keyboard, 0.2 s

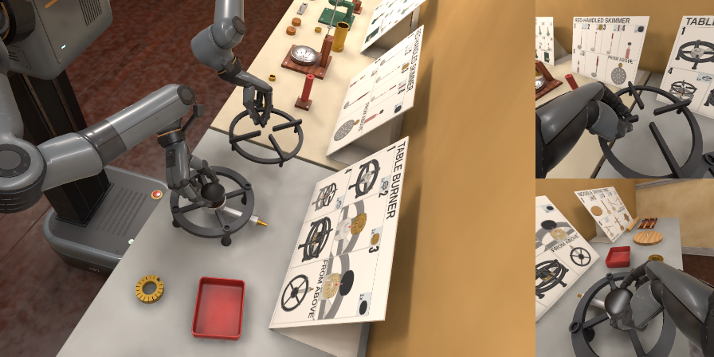R -57 703 487, 67 73 -9, -24 9 -97, 34, tips 17 11 124, 26 78 125, 6 44 73, -13 40 65. L 58 654 698, 19 85 -50, -90 -6 -44, 0, tips 17 -38 123, 24 -56 125, 6 -54 124, -14 -43 55. Camera 1571, 10 79 61, 99 -12 0

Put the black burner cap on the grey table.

R> r3 x15 thumb 0 4 -1 index 0 -3 0 middle 0 0 -2 ring 0 0 -2 L> x1
